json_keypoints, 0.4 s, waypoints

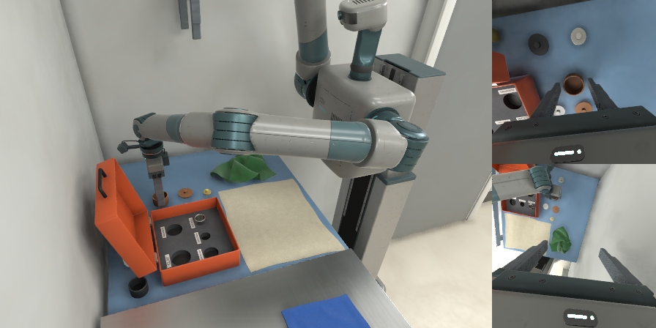R 503 -279 513, 0 0 -100, 9 -100 0, 128. L 677 -100 33, 0 0 -100, 1 -100 0, 68. Base. Camera 673 789 749, -26 -78 -57, -95 31 2
{"right": {"points": [503.2, -279.5, 633.5, 496.9, -205.7, 513.5, 509.7, -353.2, 513.5]}, "left": {"points": [676.6, -99.8, 153.2, 677.4, -143.3, 33.1, 676.7, -55.8, 33.3]}, "base": [0.0, 0.0, 0.000]}

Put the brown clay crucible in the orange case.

{"right": {"points": [503.3, -278.8, 633.6, 497.1, -205.1, 513.5, 509.9, -352.5, 513.6]}, "left": {"points": [677.2, -99.6, 153.0, 677.2, -139.3, 33.0, 677.0, -59.8, 33.1]}, "base": [0.1, 0.0, 0.000]}
